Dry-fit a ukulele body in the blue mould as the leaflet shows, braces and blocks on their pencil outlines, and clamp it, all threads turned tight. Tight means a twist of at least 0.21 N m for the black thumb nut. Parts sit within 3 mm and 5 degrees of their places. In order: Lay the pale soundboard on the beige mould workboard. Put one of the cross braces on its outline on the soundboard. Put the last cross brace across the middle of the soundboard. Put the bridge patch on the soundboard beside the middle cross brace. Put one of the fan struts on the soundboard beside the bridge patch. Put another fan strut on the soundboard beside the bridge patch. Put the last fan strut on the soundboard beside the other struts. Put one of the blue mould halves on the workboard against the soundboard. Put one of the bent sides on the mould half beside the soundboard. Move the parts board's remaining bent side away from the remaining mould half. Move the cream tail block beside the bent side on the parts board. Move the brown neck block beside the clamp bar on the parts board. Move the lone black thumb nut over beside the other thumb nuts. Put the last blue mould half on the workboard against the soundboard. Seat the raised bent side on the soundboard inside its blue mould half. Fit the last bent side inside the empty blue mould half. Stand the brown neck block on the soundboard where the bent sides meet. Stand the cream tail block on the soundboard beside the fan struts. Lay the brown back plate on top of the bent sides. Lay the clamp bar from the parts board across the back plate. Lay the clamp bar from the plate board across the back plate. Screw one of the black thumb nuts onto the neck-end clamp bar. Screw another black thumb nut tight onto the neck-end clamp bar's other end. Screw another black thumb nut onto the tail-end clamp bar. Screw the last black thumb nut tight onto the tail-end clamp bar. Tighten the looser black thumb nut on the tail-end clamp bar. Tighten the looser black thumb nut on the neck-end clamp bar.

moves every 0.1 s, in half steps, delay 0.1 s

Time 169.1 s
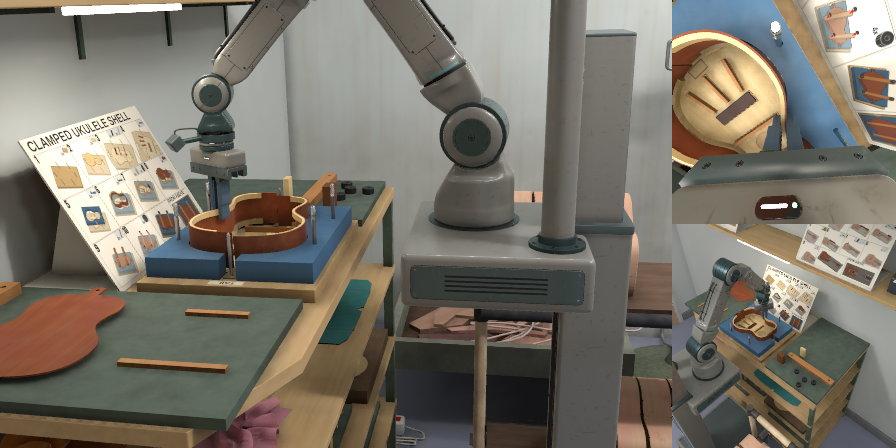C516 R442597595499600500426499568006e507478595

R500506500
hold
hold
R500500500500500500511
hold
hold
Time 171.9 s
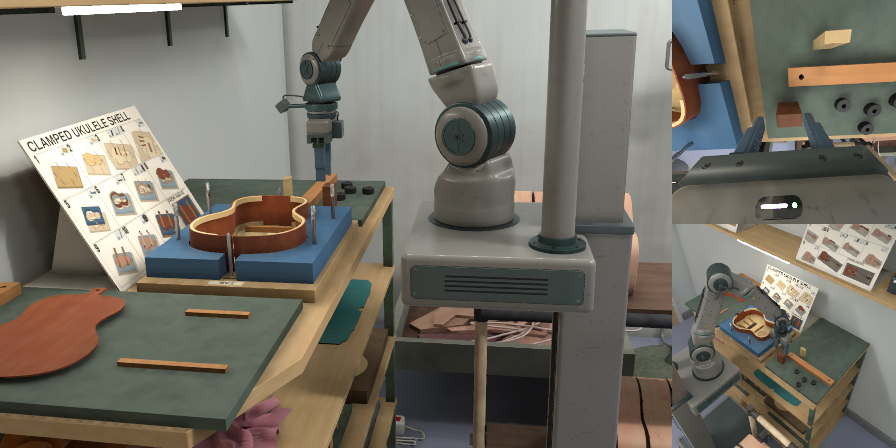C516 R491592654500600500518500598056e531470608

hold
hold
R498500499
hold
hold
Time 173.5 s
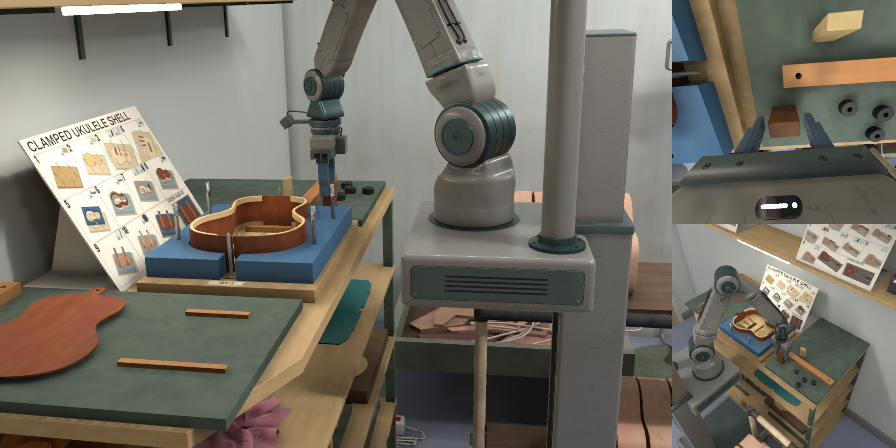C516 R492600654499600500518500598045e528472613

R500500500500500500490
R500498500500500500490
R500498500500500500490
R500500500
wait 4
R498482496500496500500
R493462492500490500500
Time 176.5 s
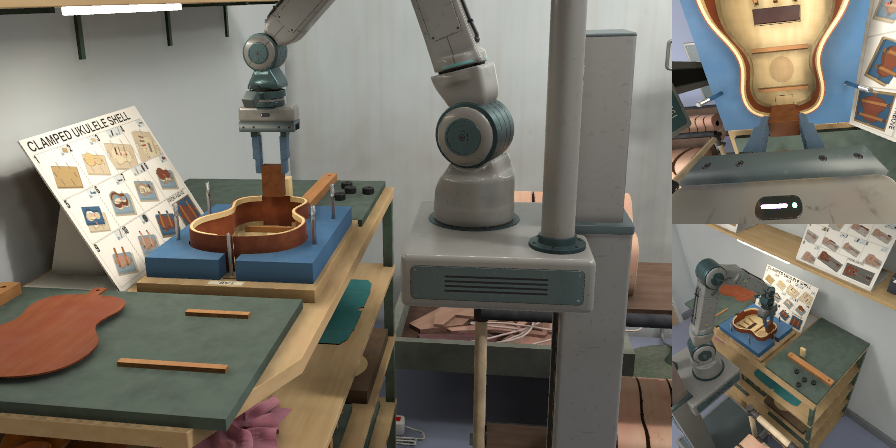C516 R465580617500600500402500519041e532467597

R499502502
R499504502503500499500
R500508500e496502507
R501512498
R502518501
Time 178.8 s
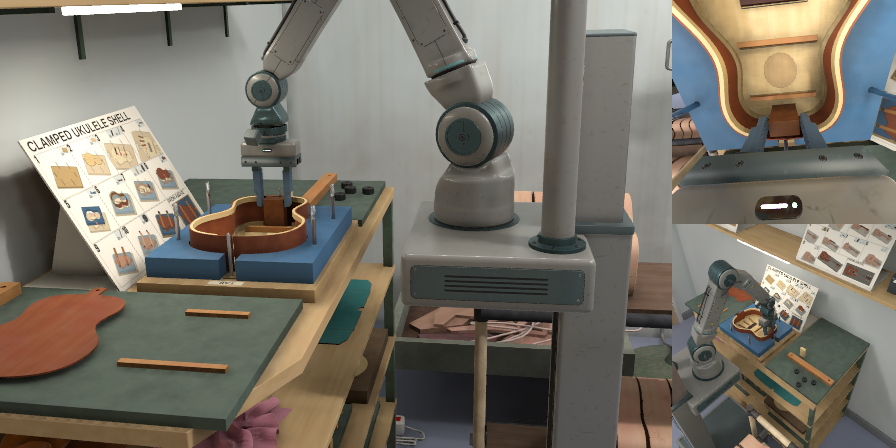C516 R465597617500600501402500519046e521472603

R500460504500504500500
R503456523500518500500
R504464544500534500500
R505474568500550500500
R506482582500564500500
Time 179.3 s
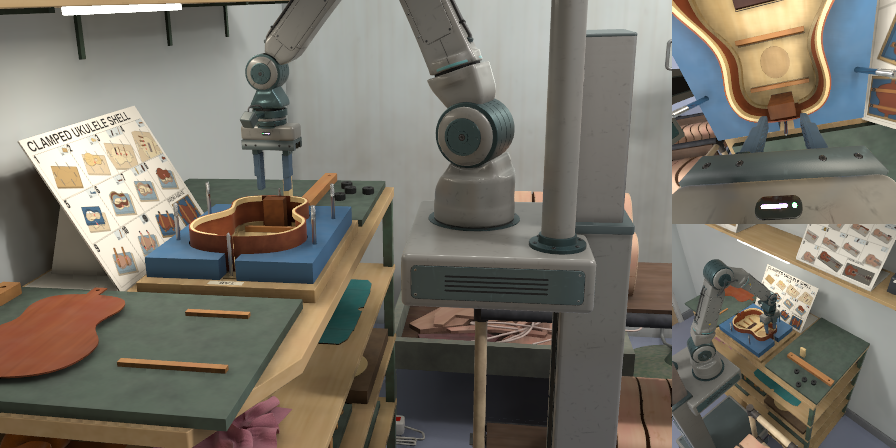C516 R466588624500600501407500537046e527469602

R508496590499570502500
R507506592499570502500e487514534
R507512592500570500500e482518538
R507516592500570500500
R508518590502570501500
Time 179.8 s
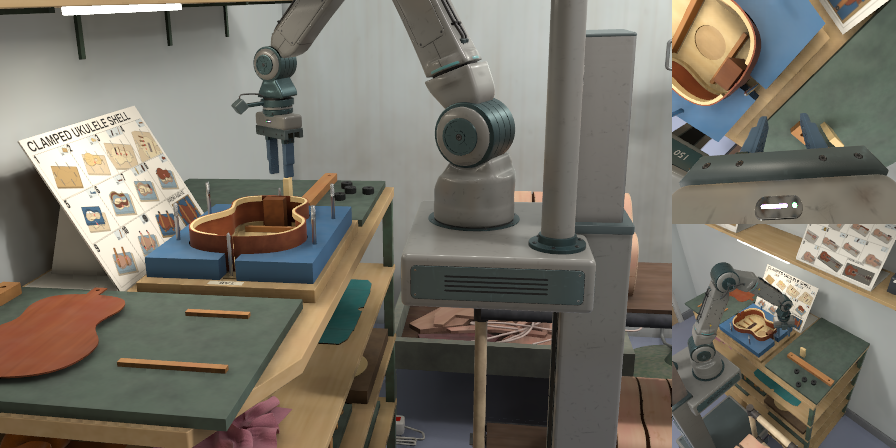C516 R468588649500600500450500587046e523473611

R508518590502568501500
R508518586500566500500
R508516578500560500500
R505512559502546501500
R502506536502530501500
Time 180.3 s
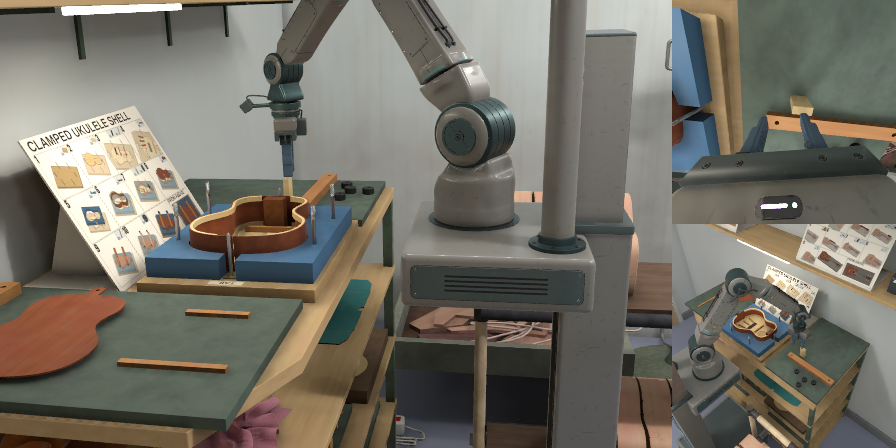C516 R471593672500600500509500600046e516480619

R500502516
R501502505500502500500
hold
hold
R498514499500500500500
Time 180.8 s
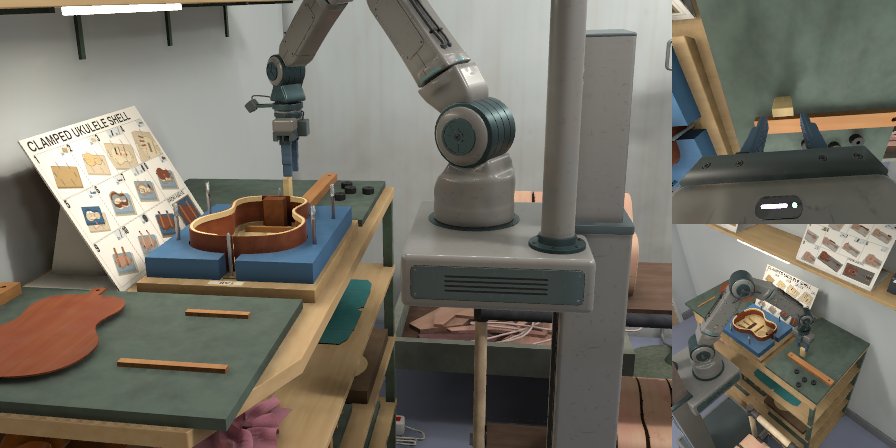C516 R471593675500600500518500598046e515481620

R498530499500502500500
R500532500
R501524498
R501514498
R500504500
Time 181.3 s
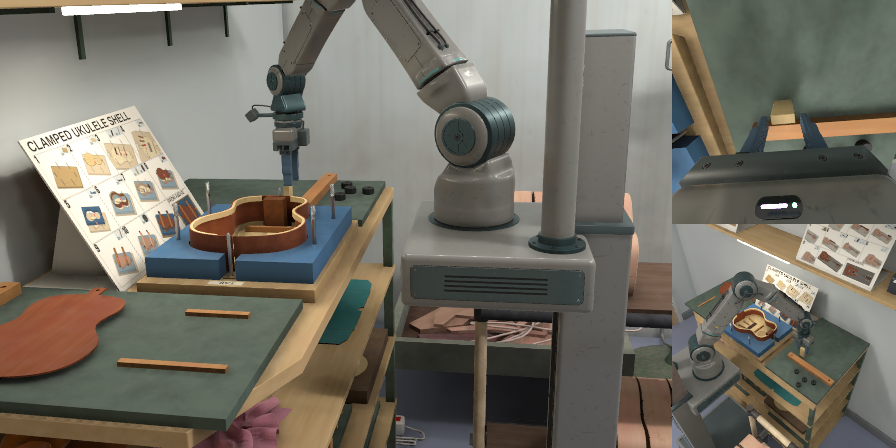C516 R471600675500600500519500598046e513484622

hold
hold
R500500500500500500460
R500500500500500500460
R500500500500500500463
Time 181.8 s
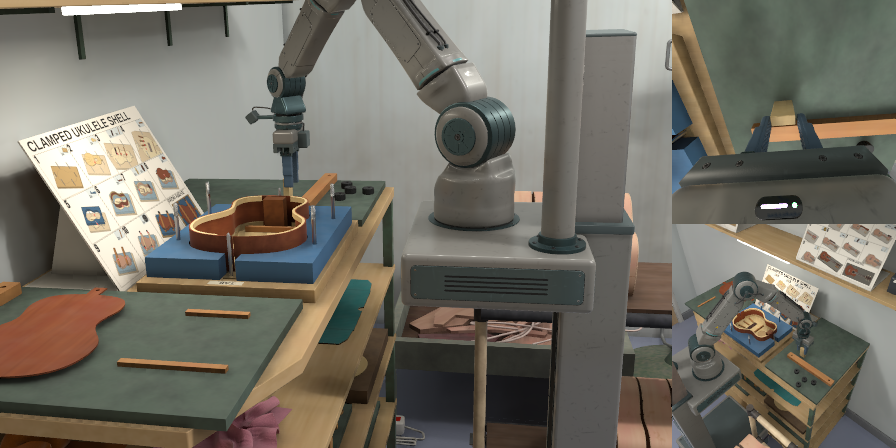C516 R471600675500600500519500598031e513484622

hold
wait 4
R500482496500498500500
R498462487500494500500
R494450462500486500500e528470472
R491448435500476500500
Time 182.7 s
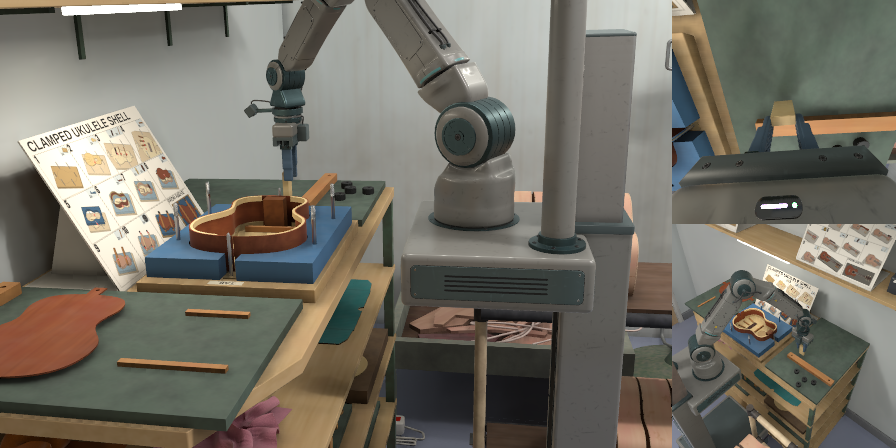C516 R470593671499600500514500599031e516480619

R489448420500468500500
R488450412500466500500
R487452411498466499500
R488454410498466499500
R488454410500464500500
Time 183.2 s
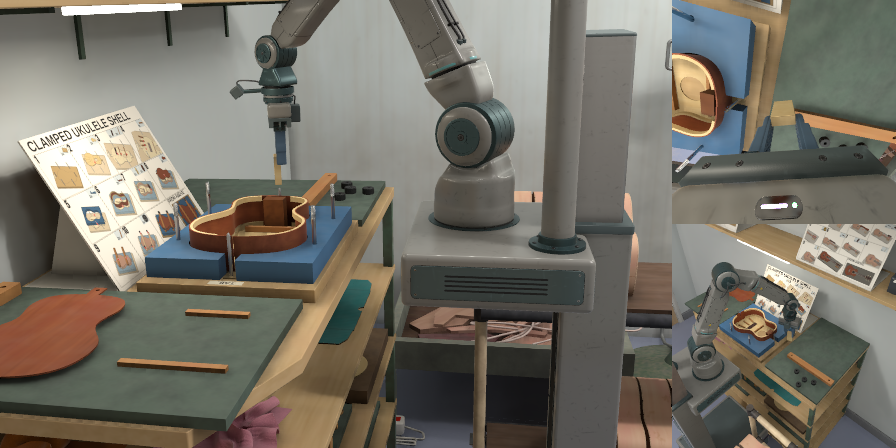C516 R467580648499600500482499598031e525471605

R488452410500466500500
R487452411498466499500
R487454411498464499500
R487460407500464500500
R486470404500464500500
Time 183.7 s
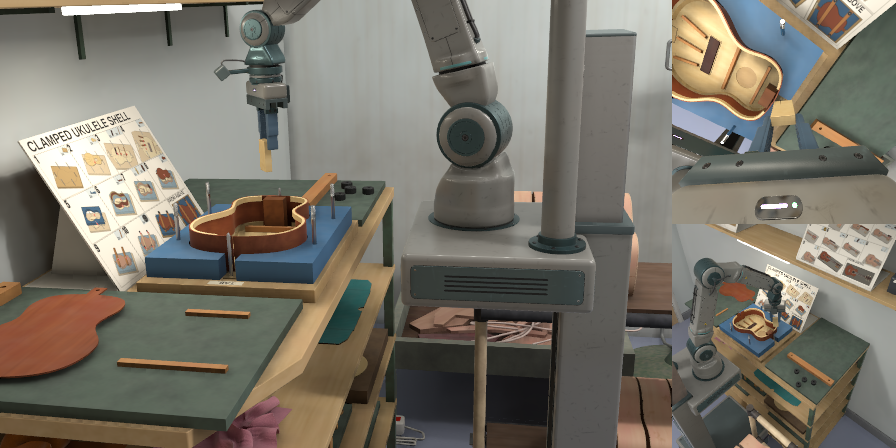C516 R463567623499600501450499587031e535465593

R486492404498462499500
R484510403498462499500
R485522401500462500500
R488526401500462500500
R487526402500462500500
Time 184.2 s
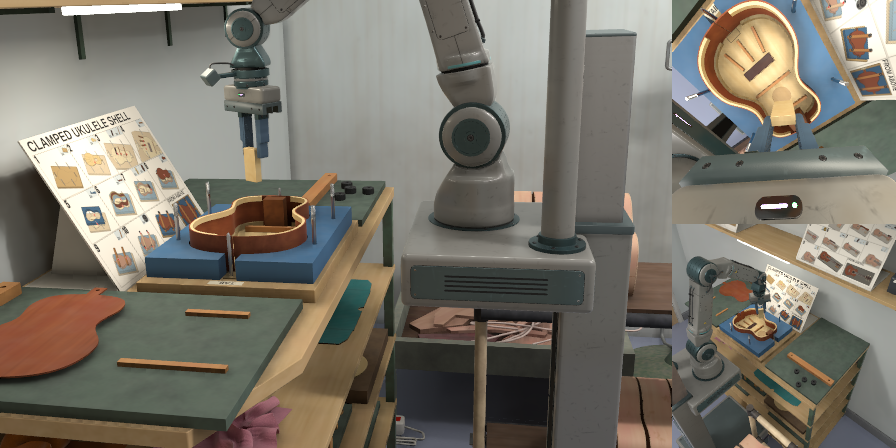C516 R459570596500600500423499563031e534465588

R486526404500462500500
R486528404498462499500
R487528402497464501500e466510492
R486524409499466502500e466512492
R487522419499468502500
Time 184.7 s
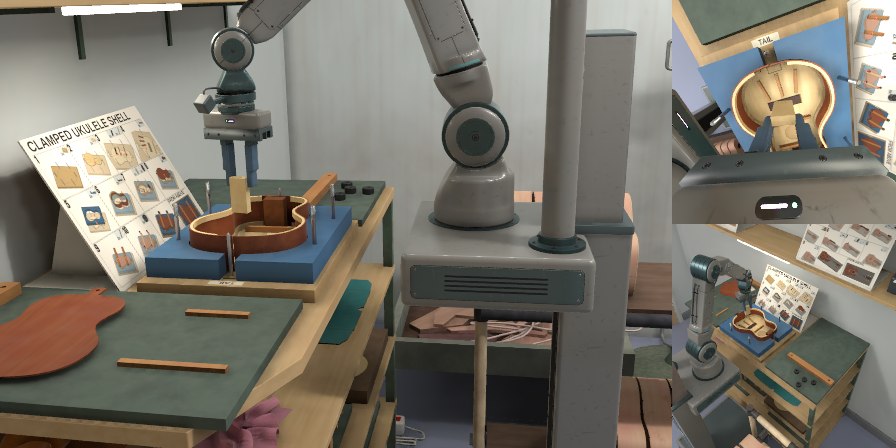C516 R455577569500600500406500533031e525468585

R490516437500476500500
R495510460500484500500
R499504481
hold
R500500500
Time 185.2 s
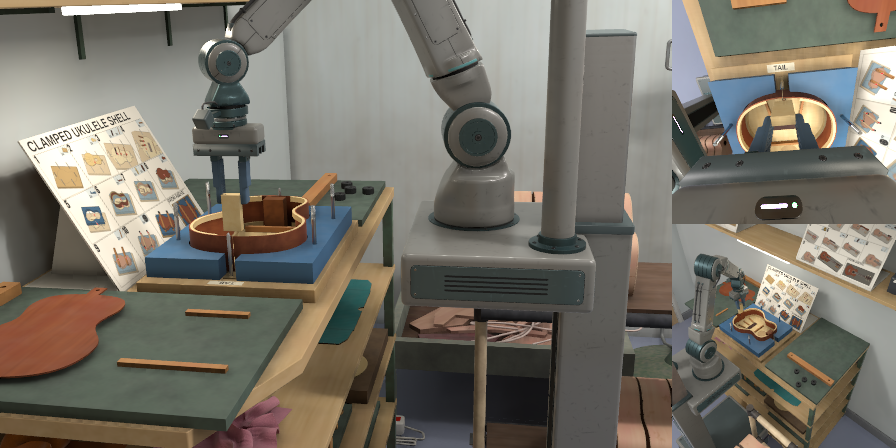C516 R453580559499600500402499520031e521470583

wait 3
R500506500
R500512500
R500514500
R500512500
R500518500
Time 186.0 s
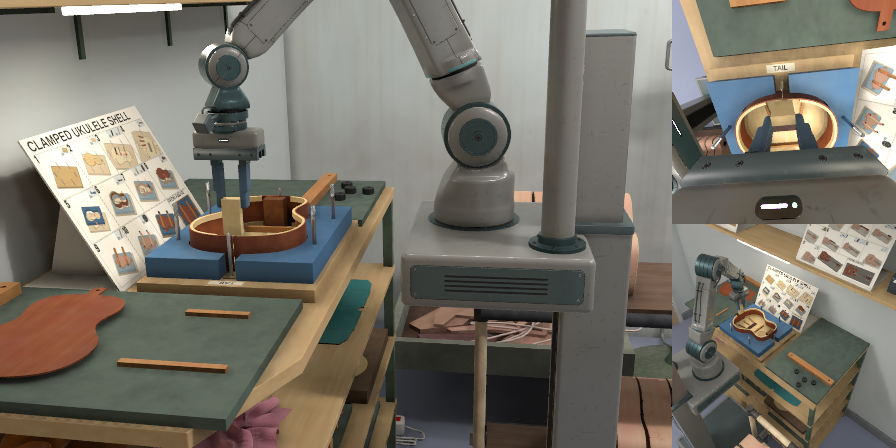C516 R453582560499600500402499520031e519470583

R500528500
R500536500
R502542501
R499544502
R499542502
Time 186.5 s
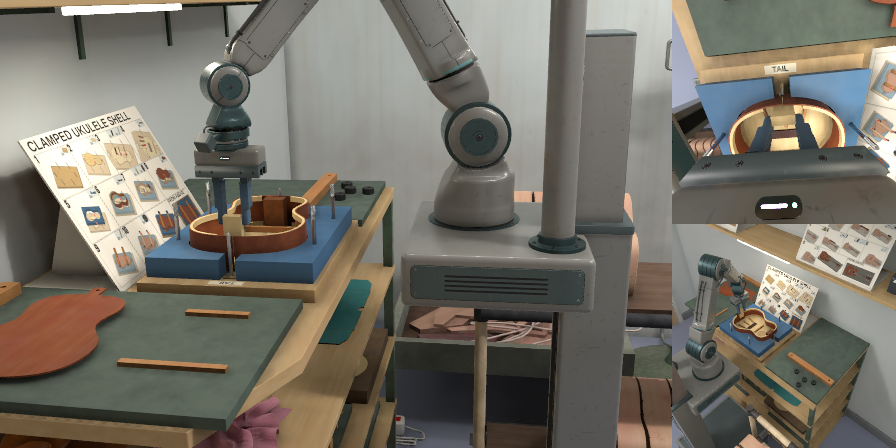C516 R453591560500600500402500520031e513473582

R500532500
R503520499
R500510500
hold
hold
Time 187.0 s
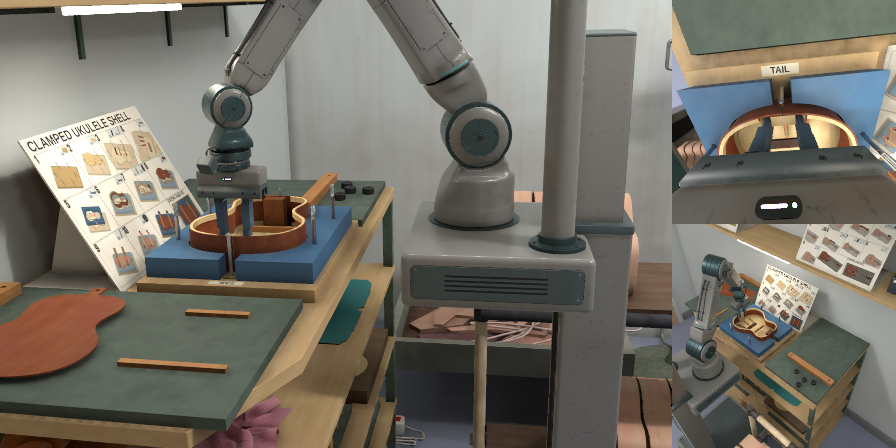C516 R453597560500600500402500520031e510475582

R500500500500500500510
R500500500500500500505
hold
hold
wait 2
R500480500
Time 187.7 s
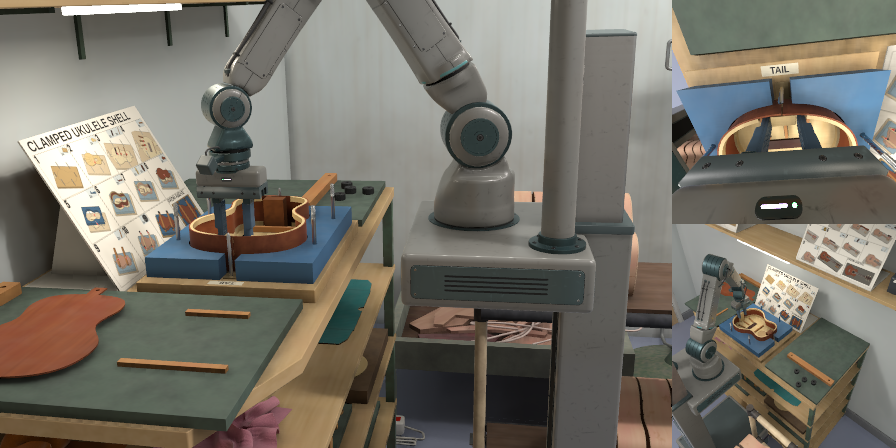C516 R453598560500600500402500520036e510475582

R496460500
R477450491
R455454481
R429464471
R412478465500498500503
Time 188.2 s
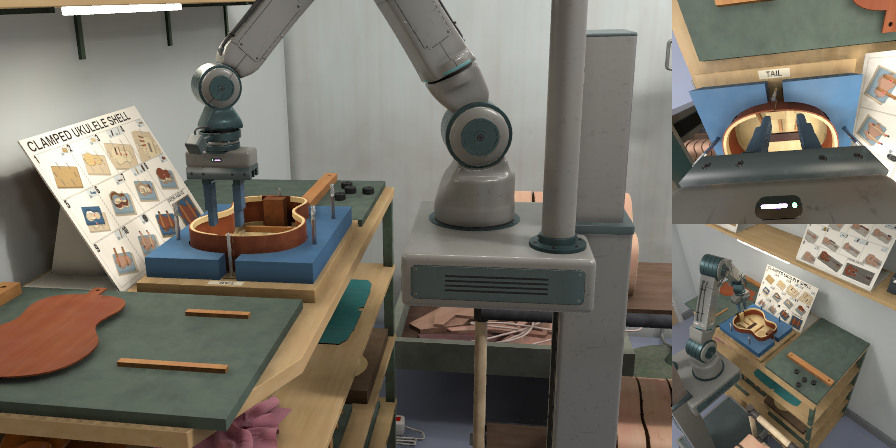C516 R446587557500600500402500520036e510475581

R404500463e430548489
R405518461
R405528464
R406534462
R406536462
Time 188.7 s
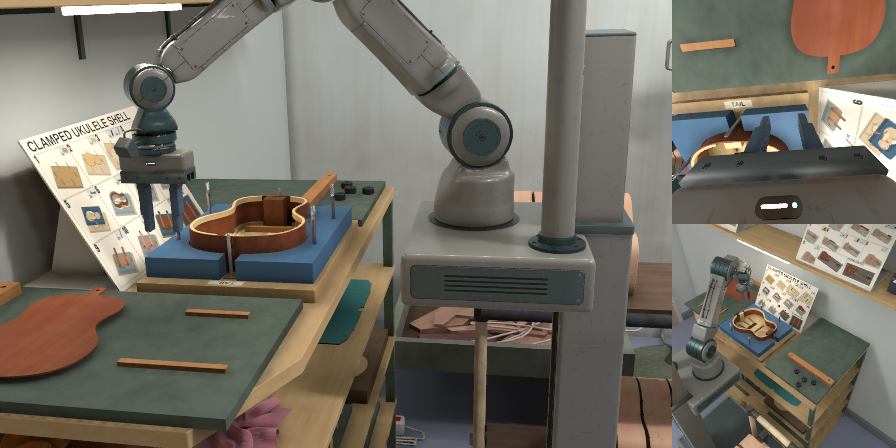C516 R420589547500600500402500519039e490492575

R408538463
R420542467
R434548474
R460546486
R482538494
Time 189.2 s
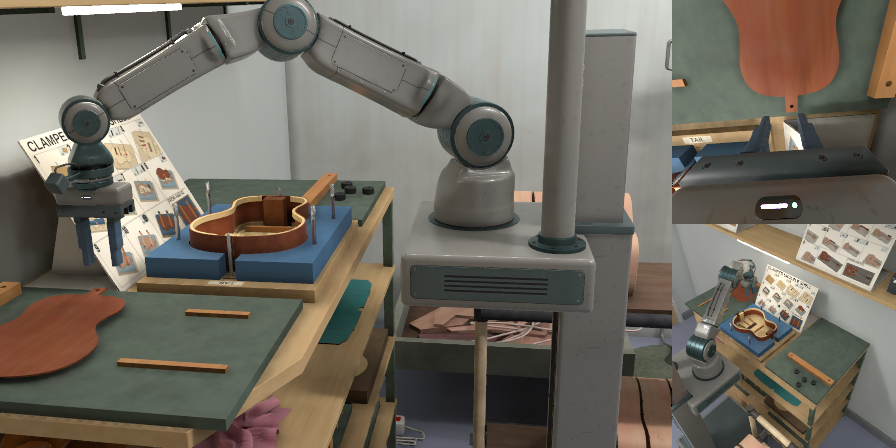C516 R399601538500600500402500519039e476514568

R497518498
R500506500
hold
hold
R500512500
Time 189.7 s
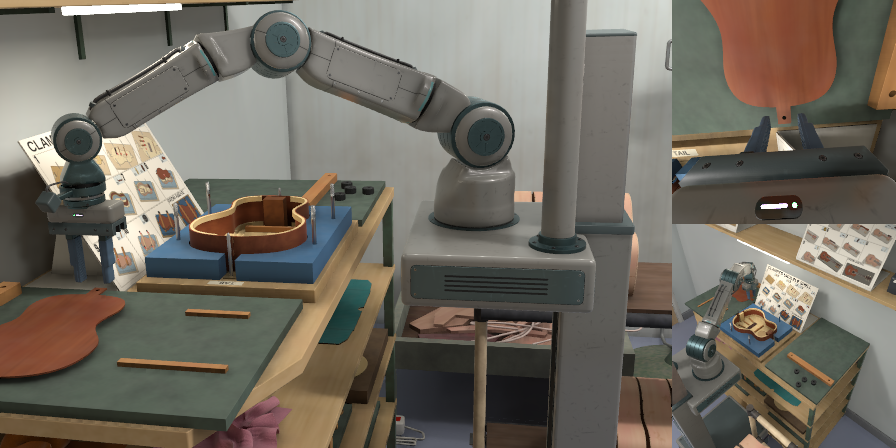C516 R398605538500600500402500519039e475515567

R500526500500502500500
R500530500
R500522500
R500512500
hold
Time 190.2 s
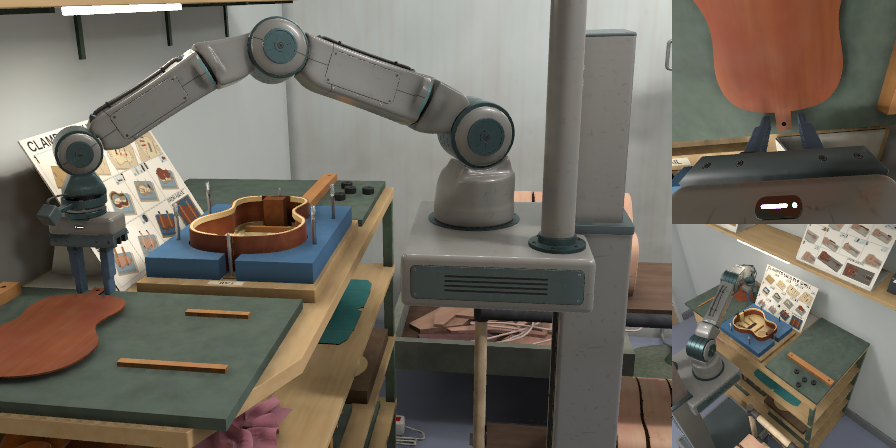C516 R398610538500600500402500520039e474518567

hold
hold
R500498500500500500461
hold
hold
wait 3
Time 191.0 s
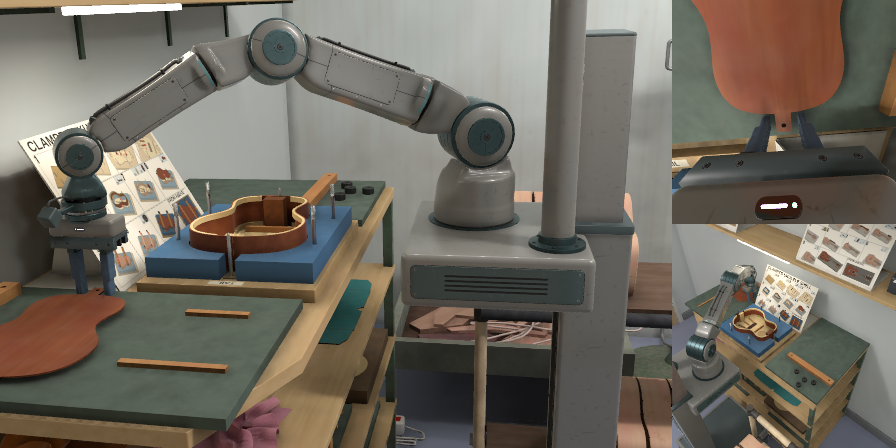C516 R397611538500600500402500520023e474518567

hold
hold
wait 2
R500480500e501494510
R502460501e506484510
R502442504
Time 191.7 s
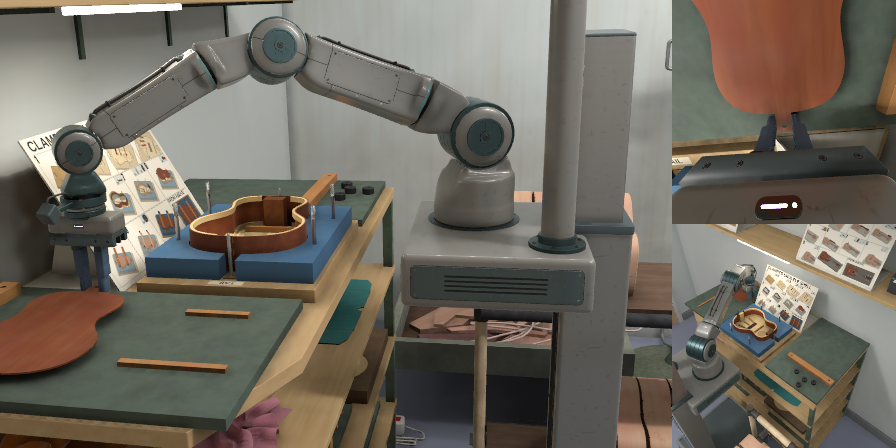C516 R397606538500600500402499520021e474517568

R508434507
R517430514498500499500
R529434526
R544444544
R560454556
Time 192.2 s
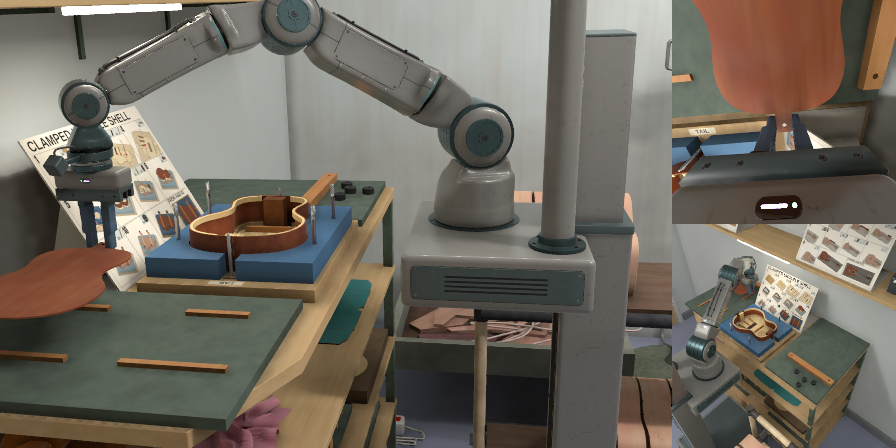C516 R404589544500600500402500520021e482502573

R569464565
R571472569
R573476570
R573476570
R574476571e566446538
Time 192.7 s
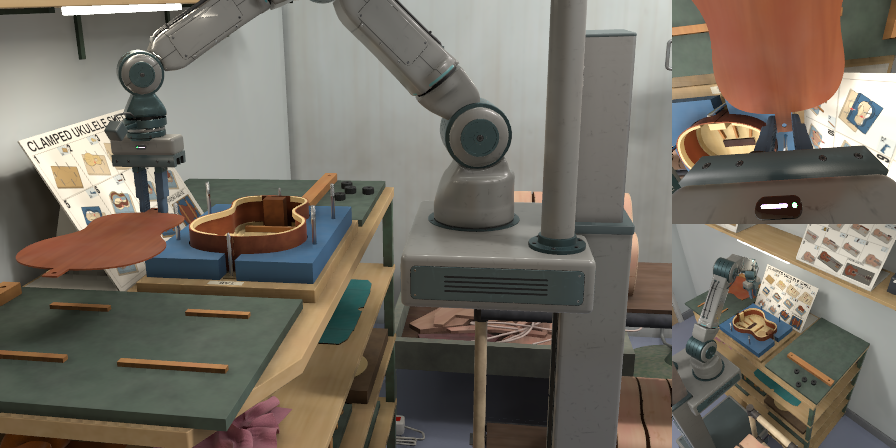C516 R424581562499600500402499520021e500483583

R574476571e567450536
R573476570
R572476567
R573476570
R572476572
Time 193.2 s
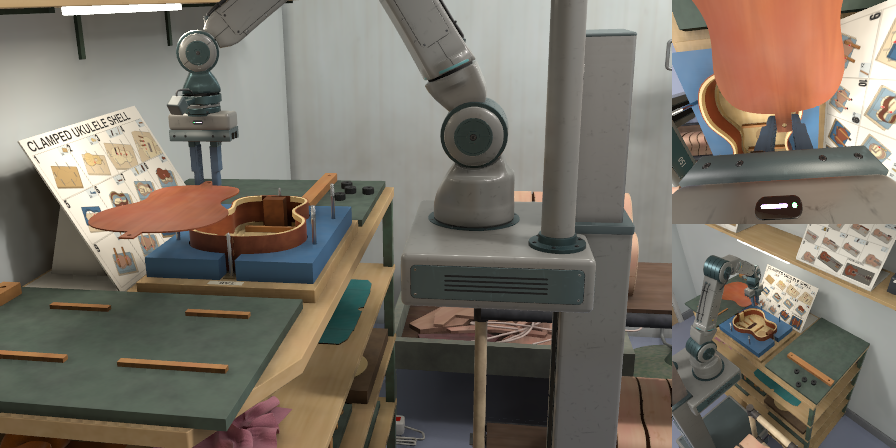C516 R444575581500600500402500520021e519471590

R570482575500500500500
R566490578
R552510581
R538530587
R528542590
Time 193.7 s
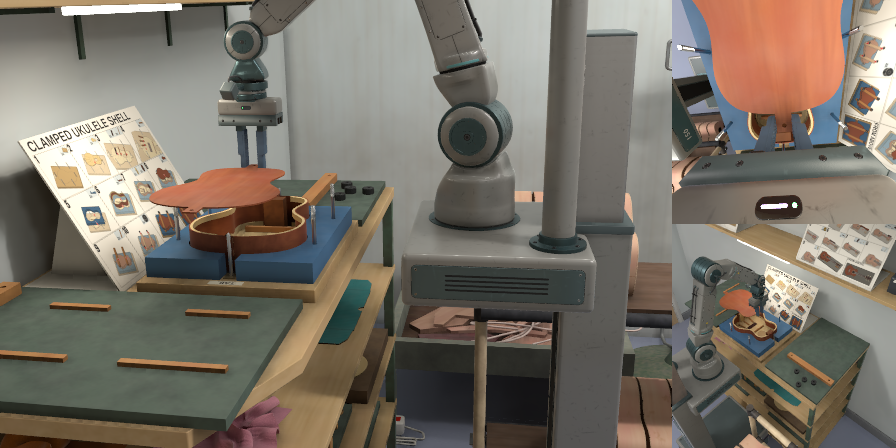C516 R460576603499600500402499520021e532466593

R525546588
R524544583
R523540576
R518530557
R511518537
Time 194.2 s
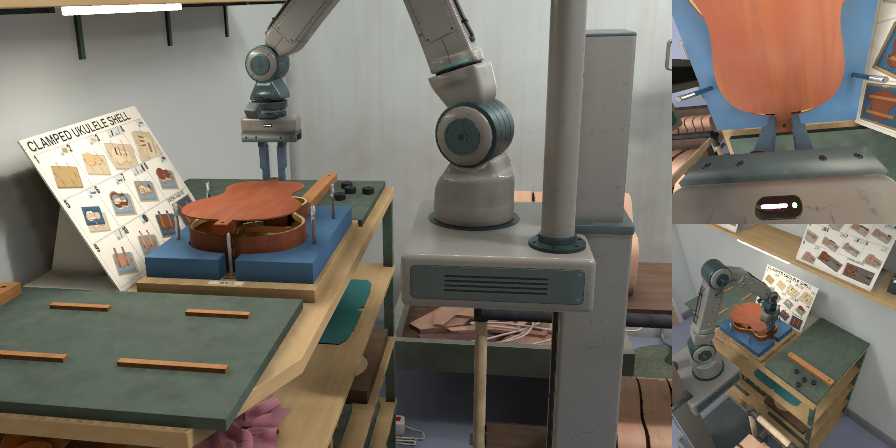C516 R467587624500600500402500520021e528469601

R504508516
hold
R499500502
hold
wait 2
R501508498
